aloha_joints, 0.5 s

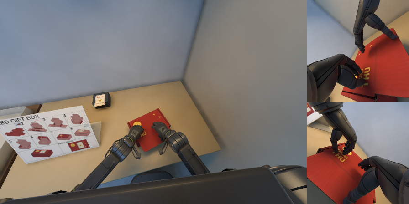R joints -18 13 -25 123 2 -53 1, 369 -58 891, 18 9 -98, 87 45 20, 81, tips 12 -10 103, 18 89 104, 3 90 105, -10 90 102, -23 88 86. L joints -9 26 -40 119 -10 -43 21, 382 45 882, 31 -8 -95, -80 52 -31, 14, tips 13 -25 105, 18 -52 105, 4 -52 105, -10 -53 102, -23 -55 92. Torso joints 851. Base. Head -6 52. Camera 126 -8 1514, 61 -7 -79, -11 -99 0
[-0.155, 0.451, -0.704, 2.069, -0.170, -0.752, 0.373, 0.18, 0.013, -0.025, 0.105, 0.018, -0.052, 0.105, 0.004, -0.052, 0.105, -0.010, -0.053, 0.102, -0.023, -0.055, 0.092, -0.317, 0.219, -0.435, 2.149, 0.043, -0.923, 0.019, 1.00, 0.012, -0.010, 0.103, 0.018, 0.089, 0.104, 0.003, 0.090, 0.105, -0.010, 0.090, 0.102, -0.023, 0.088, 0.086, 0.851, 0.000, 0.000, 0.000, -0.106, 0.908]

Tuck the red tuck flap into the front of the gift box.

[0.252, 0.614, -0.850, 1.890, 0.497, -0.611, 0.170, 0.17, 0.013, -0.026, 0.104, 0.018, -0.052, 0.106, 0.004, -0.053, 0.105, -0.011, -0.053, 0.103, -0.023, -0.055, 0.092, -0.388, 0.253, -0.424, 1.973, 0.039, -0.421, 0.021, 1.00, 0.012, -0.011, 0.104, 0.018, 0.089, 0.105, 0.003, 0.090, 0.105, -0.010, 0.090, 0.102, -0.023, 0.087, 0.087, 0.851, 0.000, 0.000, 0.000, -0.109, 0.908]
